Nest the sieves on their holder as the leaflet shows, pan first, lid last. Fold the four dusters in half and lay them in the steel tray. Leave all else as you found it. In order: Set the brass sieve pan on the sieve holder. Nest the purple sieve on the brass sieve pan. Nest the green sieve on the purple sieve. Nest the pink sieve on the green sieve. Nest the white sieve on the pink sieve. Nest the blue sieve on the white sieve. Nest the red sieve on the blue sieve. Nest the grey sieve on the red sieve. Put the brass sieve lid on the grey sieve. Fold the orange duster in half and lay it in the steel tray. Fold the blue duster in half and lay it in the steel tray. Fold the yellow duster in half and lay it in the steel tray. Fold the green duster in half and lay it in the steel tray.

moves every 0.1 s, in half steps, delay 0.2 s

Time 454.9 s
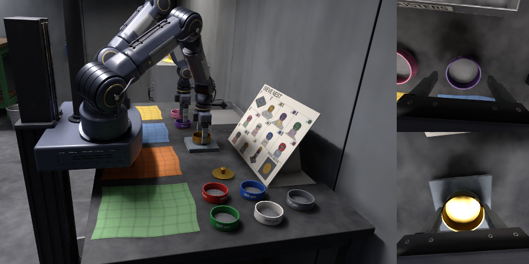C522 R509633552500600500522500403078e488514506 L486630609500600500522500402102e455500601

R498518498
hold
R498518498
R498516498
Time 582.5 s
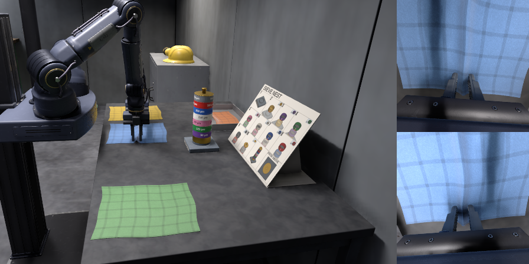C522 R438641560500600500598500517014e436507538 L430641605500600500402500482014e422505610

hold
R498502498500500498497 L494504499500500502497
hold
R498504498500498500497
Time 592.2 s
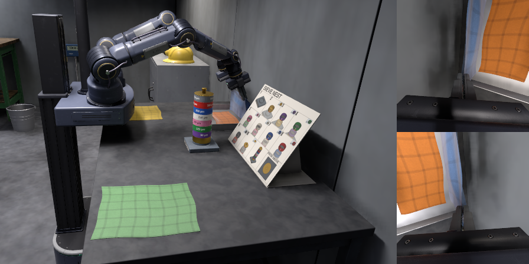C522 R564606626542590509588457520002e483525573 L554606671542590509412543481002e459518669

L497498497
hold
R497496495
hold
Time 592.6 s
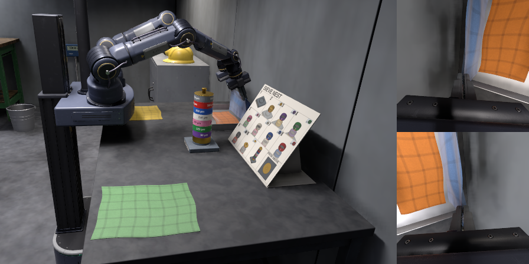C522 R564606626542590510588457520002e483525573 L554606671542590509412543481002e459518669

hold
hold
hold
hold
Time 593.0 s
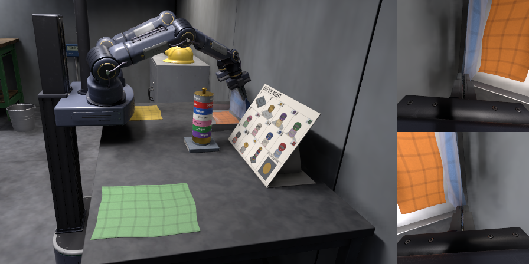C522 R564606626542590510588457520002e483525572 L554606671542590509412543481002e459518669

hold
hold
hold
hold
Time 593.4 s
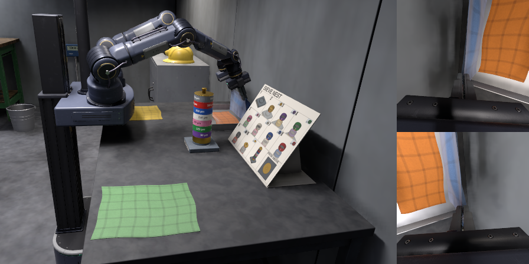C522 R564606626542590510588457520002e483525572 L554606671542590509412543481002e459518669

hold
hold
hold
hold
hold
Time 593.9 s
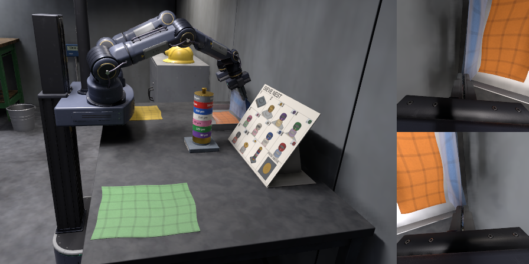C522 R564606626542590510588457520002e483525572 L554606671542590509412543481002e459518669

R497502497 L496502499
R493506496 L492506498
R489510495 L488510497
R486514497 L486512497
R482518496500502502500 L482516496
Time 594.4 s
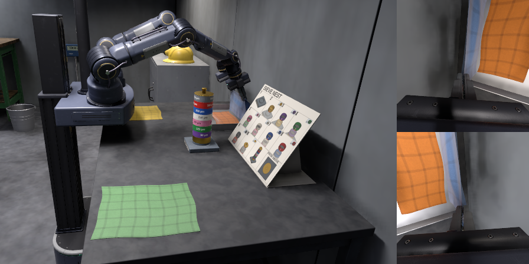C522 R563607625542590510588457520002e483525572 L553608671542590509412543481002e458518669

R479522493 L480520496500500502500
R477522493 L477522495
R477520493 L477522495
R477520493500500502500 L477520495500498500500
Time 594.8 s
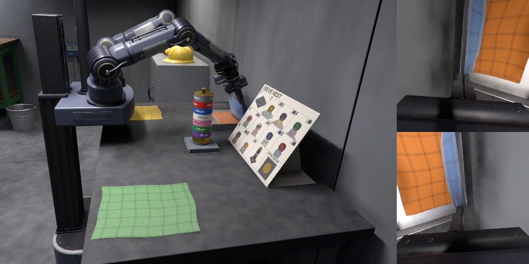C522 R560612625541591509588457519002e483524572 L549612670541591509411542481002e458517669

R477520493 L475522494
R475522492 L475520494500500502500
R475520492 L475520494
R475520494500500502500 L474520496
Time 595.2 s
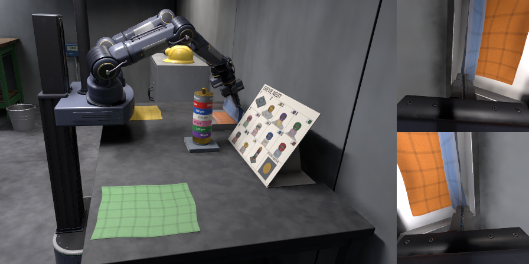C522 R555617624541591509589458519002e482522572 L545617669541591509411542480002e458516668

R475520492 L475520494
R475522492 L477520495500500502500
R475520492500500502500 L477520495
R477520495 L477522495
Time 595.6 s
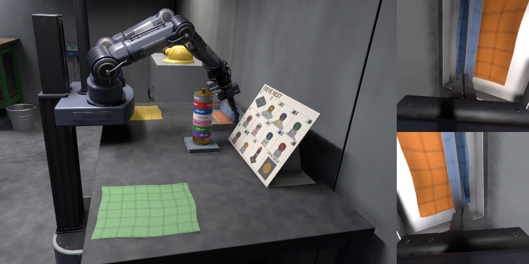C522 R550621623540591509589459520002e481521573 L540621668540591509411541480002e458515667

R477522493 L475522494502500502500
R477522493 L477520495
R477522493498500502500 L477520495
R477520493 L477522495
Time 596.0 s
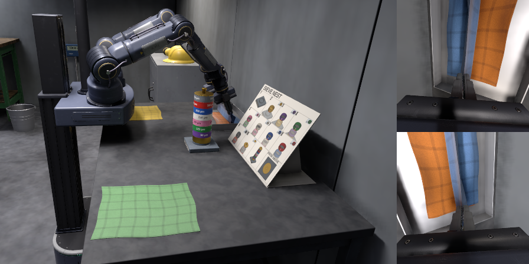C522 R546626622539592509590460520002e481521574 L535626667539592509410540480002e458515666

R475522494 L475522494500498502500
R475520494500500502500 L475520494
R475520492 L475518494
R473518492 L475518494
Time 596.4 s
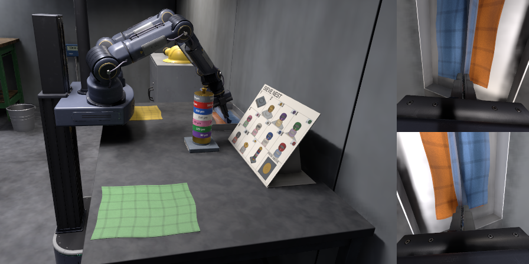C522 R541631621538592508590461520002e480521576 L531631666538592509410539479002e459516664

R473518492 L473518494500500502500
R477514493500500502500 L477514495
R481512494 L480512496
R485508495 L484508497
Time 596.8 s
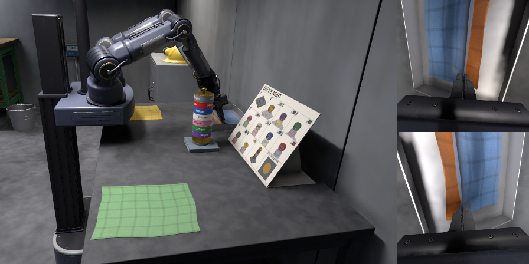C522 R536635619537593508590462520002e479520578 L526635665537593508410538479002e459516662

R488504497 L488504497
R492502498 L492502498
L496500499
hold
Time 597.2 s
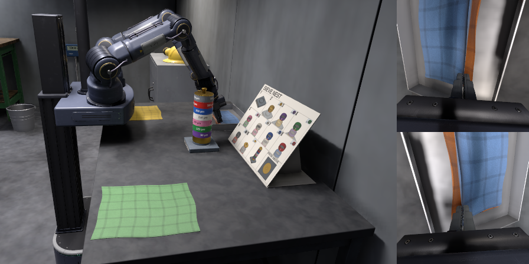C522 R534636619536593508591463520002e478520579 L524636664537593508410538479002e460515660

hold
R498498498500500500522 L498498500500500500522
hold
hold
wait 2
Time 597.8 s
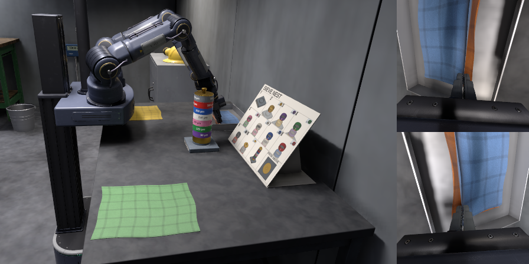C522 R534636619536593508591463520002e478520579 L524636664537593508410538479004e460516660

hold
hold
hold
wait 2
R498498502
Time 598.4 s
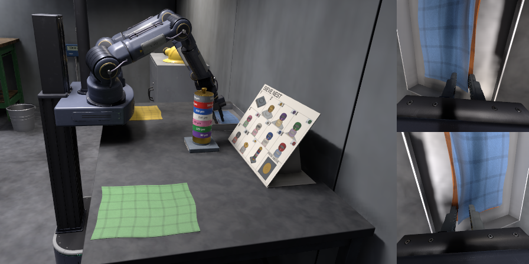C522 R534636619536593508591463520024e478520579 L524636664537593508410538479024e460516660

hold
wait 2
R494492499 L494490499
R490484498 L490482498
R484472497 L486472497
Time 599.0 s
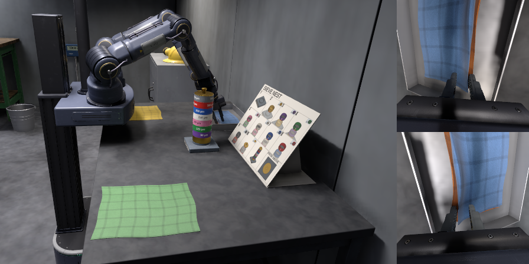C522 R534636619536593508591463520024e478520579 L524636664537593508410538479024e459515660

R481464494 L481464494
R477454493 L475454492
R471448494 L471448494
R462438494500500502500 L464440494499500504500
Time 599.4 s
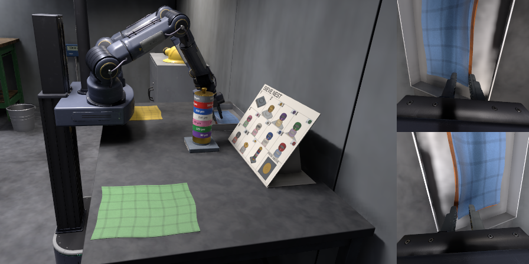C522 R531630618536593508591463520024e475513577 L520630663537593508410538479024e455508660

R456436496499500506525 L458436497499500506525
R445446506498500510500 L445446506498500510500
R433460518497500512500 L433460516497500512500
R426478529497500514500 L427478527497500514500
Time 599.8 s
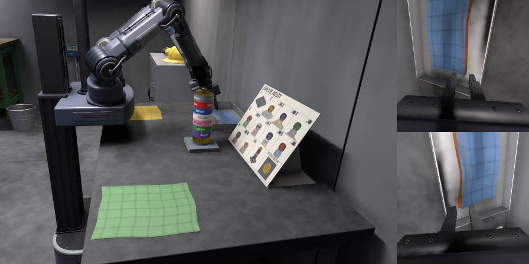C522 R523618618534594508592465520024e469503573 L513618663535594508409535479025e446498664

R423490534497500514500 L423488532497500514500
R421496534497500514500 L422494536497500514500
R421494534497500512500 L420496536497500514500
R423494534497500512500 L420496536497500514500
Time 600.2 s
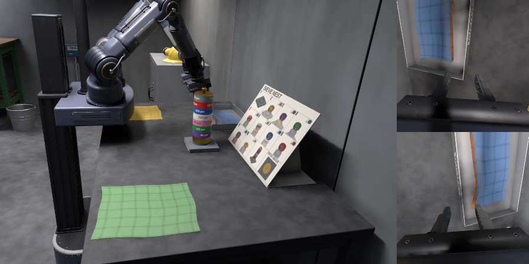C522 R508614624525597506594474521049e465499575 L498614669526597506406526478049e436493672

R423496534497500514500 L423496532499502514500
R421502534497500514500 L421502532499500514500
R421508532497500514500 L422506530497500514500
R422512528497500514500 L422512530497500514500
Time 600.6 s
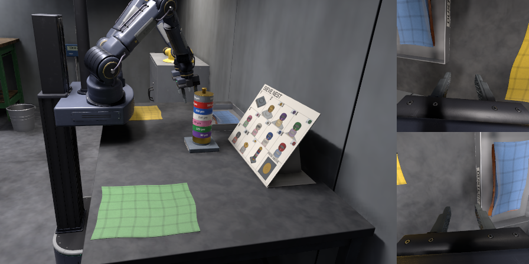C522 R491613631516599503596483521049e461499579 L481613676516599504404517479049e427490679

R425514526497500512500 L424514528497500512500
R429516523497500512500 L429516523497500512500
R438514521500500510500 L438514521498500510500
R449510517500500508500 L449510517500500510500
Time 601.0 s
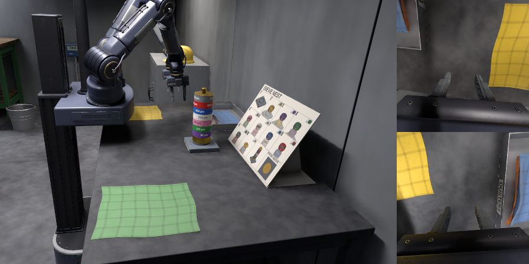C522 R475616637507600501597492522049e459500585 L465616682507600502403507478049e421490684

R456508513498500508500 L458508513500500508500
R467506509499500506500e504512509 L467506509499500506500
R478504505499500504500 L476504505
R487502501 L487500501500500502500
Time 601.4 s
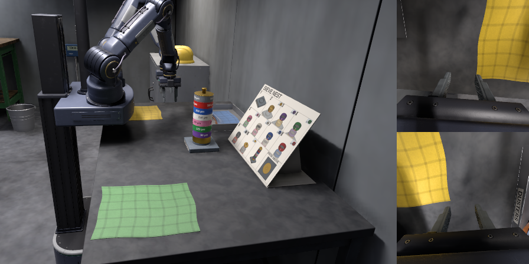C522 R465618641501600500598499522049e458502588 L455618686501600501402501478049e419490686

hold
hold
hold
hold
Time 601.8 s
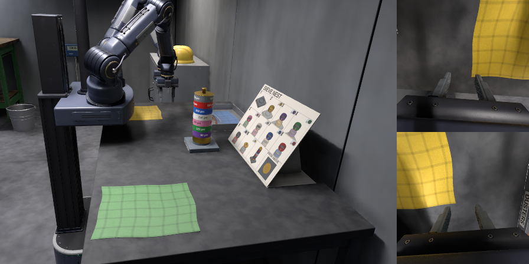C522 R463619642500600500598500522049e459503589 L453619687500600500402500478049e418490687

hold
R501498496
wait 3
B499500500
B492500500
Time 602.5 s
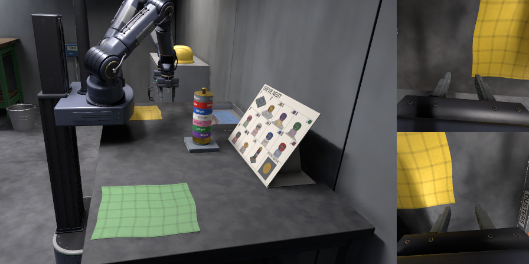C522 R463619642500600500598500522049e459503589 L453619687500600500402500478049e418490687

B478500500
B463501500
B450501500
B443501500
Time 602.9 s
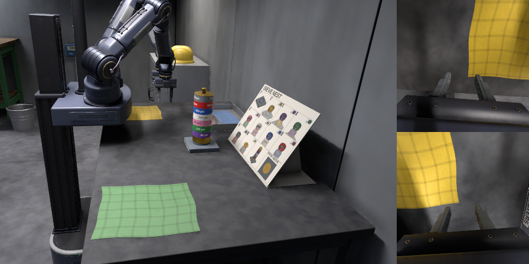C522 R456619640500600499598500522049e450502587 L446619685499600500402499478049e410490685

B442501500
B446502500
B452501500
B465501500
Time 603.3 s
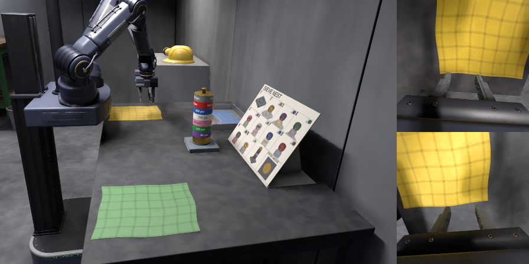C522 R432619635500600500598500522049e427503582 L422619681500600500402500478049e387490680

L500500498 B481500500
hold
hold
hold
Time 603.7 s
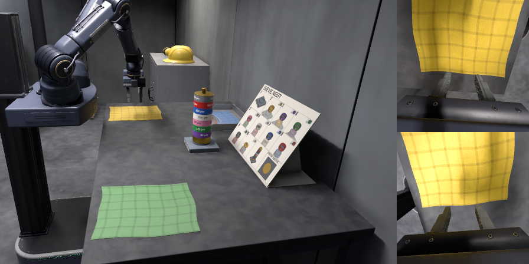C522 R422619633500600500598500522049e418503580 L412619679500600500402500478049e378490678

hold
hold
hold
hold
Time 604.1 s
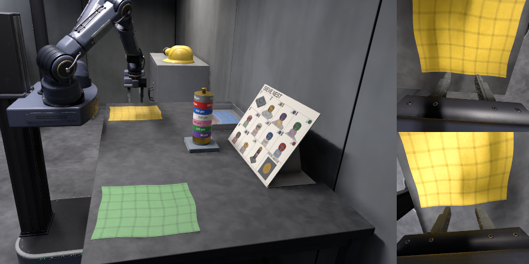C522 R423619633500600500598500522049e418503580 L412619679500600500402500478049e378490678

hold
R498512498 L497512497
R498528498 L497528497
R500548498500498500500 L497548497500498500500
R500560498 L497560497
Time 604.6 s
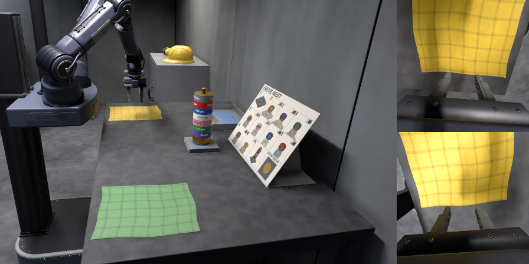C522 R423621633500600499598500522049e418504582 L412621679500600500402500478049e380492679

R498566498502498500500 L495566497500498500500
R498564498 L495562497
R498554498500498500500 L497552497500498498500
R498538498500498500500 L498536498
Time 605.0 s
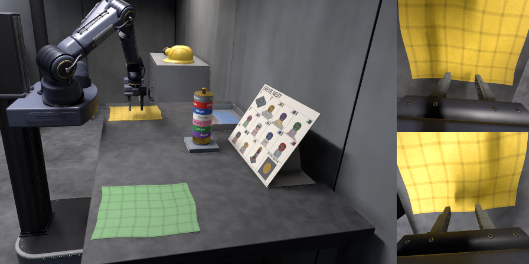C522 R423634633500600500597500523049e420513588 L412634678499600500403499477049e392501680

R498518498 L498518498
R498504498
hold
hold
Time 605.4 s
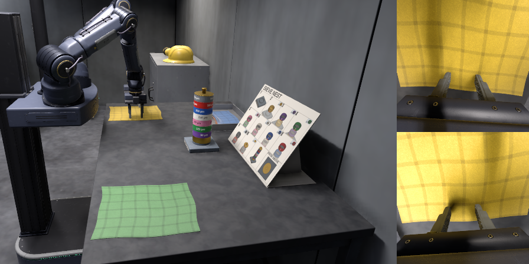C522 R423641633500600500597500524049e421516590 L412641678500600500403500476049e397505680

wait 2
R498500498 L500500500
R498504498 L500502500
R498506498 L498504498
R500504500 L498504498
R500506500 L498504498
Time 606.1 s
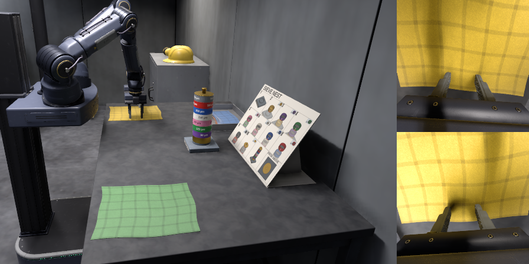C522 R423641633500600500597500524049e421517590 L412641679500600500403500476049e397505680

hold
R500504500
R500504500502500500492 L498504498500500500492
hold
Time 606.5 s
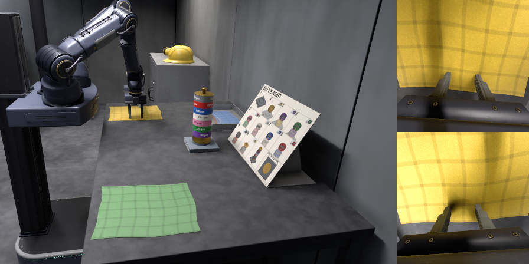C522 R423641633500600500597500524049e421517590 L412641679500600500403500476049e398505680

hold
L498502498
R498502498500500500492 L498502498500498500492
hold
